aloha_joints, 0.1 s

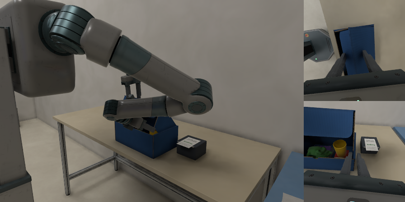R joints 59 34 -124 139 -17 -108 119, 464 -161 169, 84 -1 -54, -6 -100 -7, 17. L joints 100 21 -117 110 85 -65 0, 556 60 250, 10 0 -100, 100 0 10, 61. Torso joints 878. Base. Camera -210 -812 528, 70 67 -23, 69 -72 0
[1.746, 0.365, -2.038, 1.926, 1.477, -1.131, -0.009, 0.47, 1.035, 0.597, -2.161, 2.423, -0.302, -1.886, 2.069, 0.13, 0.878, 0.000, 0.000, 0.000]

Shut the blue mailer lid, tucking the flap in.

[1.747, 0.365, -2.038, 1.926, 1.476, -1.131, -0.007, 0.47, 1.022, 0.739, -2.108, 2.457, -0.323, -1.776, 1.995, 0.13, 0.877, 0.000, 0.000, 0.000]
